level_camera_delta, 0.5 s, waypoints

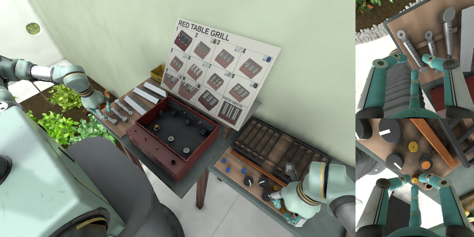R 306 649 145, 0 100 0, 87 0 -50, 22, tips 0 -19 147, 17 9 147, -17 9 147. L -401 622 573, 7 99 10, 58 -12 81, 38, tips 0 27 147, 23 -13 146, -23 -13 146. Base. Camera 676, -5 77 64, 100 7 0

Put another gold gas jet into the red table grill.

R500509500500500500501t500500500i500500500m500501500 L500500500t500500499i500500500m500500500 B500500500
